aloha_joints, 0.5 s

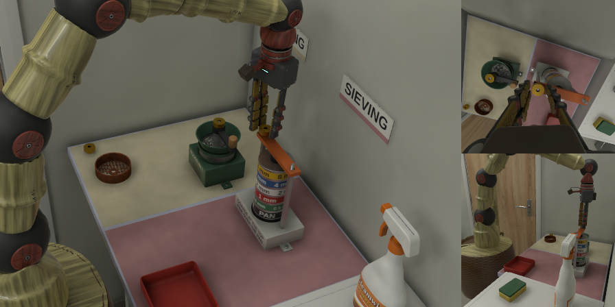R joints -7 9 21 82 0 68 -6, 614 77 245, -1 0 -100, 24 -97 0, 36. Torso joints 122. Camera -75 -809 1088, 43 64 -64, 86 -51 7
[-0.131, 0.166, 0.373, 1.423, -0.001, 1.182, -0.109, 0.27, 0.122]

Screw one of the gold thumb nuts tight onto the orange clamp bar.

[-0.131, 0.166, 0.373, 1.423, -0.004, 1.183, -1.238, 0.27, 0.122]
